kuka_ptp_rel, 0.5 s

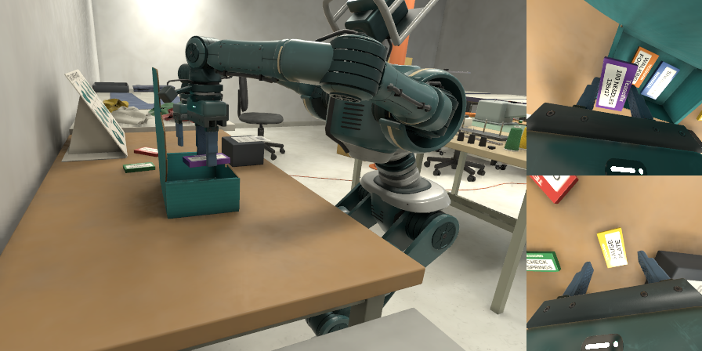R joints 115 51 -117 93 -74 82 -78, 491 -290 68, -1 1 -100, -90 -43 0, 80. L joints 108 26 -98 83 -75 93 -114, 510 115 123, 0 2 -100, 19 -98 -2, 49. Torso joints 237. Base. Camera 619 817 319, -31 -90 -31, -95 31 4

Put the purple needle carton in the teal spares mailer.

R: PTP_REL {A1 0.04, A2 0.03, A3 0.01, A4 0.05, A5 0.00, A6 0.02, A7 0.03}
L: PTP_REL {A1 -6.82, A2 -7.28, A3 -2.23, A4 -3.09, A5 -4.27, A6 -6.70, A7 -3.92}
L: GRIP(39.7)
